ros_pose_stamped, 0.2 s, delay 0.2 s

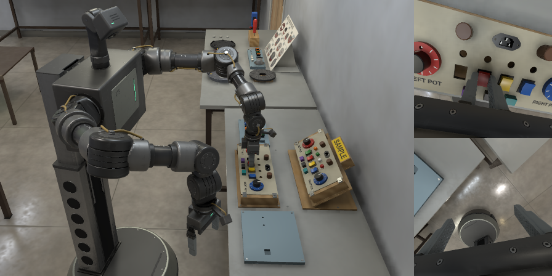R 535 -404 179, 0 0 -100, -32 -95 0, 110. L 595 165 64, 0 0 -100, 22 -97 0, 20. Camera 738 -1207 1069, -20 82 -54, 97 24 0
right_pose: {position: {x: 0.5348, y: -0.4039, z: 0.1793}, orientation: {x: 0.986, y: -0.165, z: 0.002, w: 0.001}}
right_gripper: {position: 0.1100}
left_pose: {position: {x: 0.5953, y: 0.1652, z: 0.0638}, orientation: {x: -0.994, y: -0.112, z: -0.001, w: 0.000}}
left_gripper: {position: 0.0196}

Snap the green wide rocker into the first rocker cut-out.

right_pose: {position: {x: 0.5348, y: -0.4039, z: 0.1791}, orientation: {x: 0.986, y: -0.165, z: 0.002, w: 0.001}}
left_pose: {position: {x: 0.5949, y: 0.1650, z: 0.0688}, orientation: {x: -0.994, y: -0.112, z: 0.001, w: 0.001}}
left_gripper: {position: 0.0333}
